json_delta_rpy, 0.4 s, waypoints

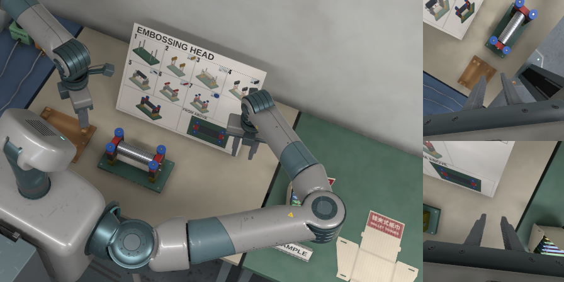R 548 -313 111, 0 1 -100, 31 -95 -1, 38. L 351 106 229, 0 0 -100, -64 -77 0, 38. Base. Camera -295 -490 1617, 48 16 -86, 47 -88 10

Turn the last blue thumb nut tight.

{"done": true}
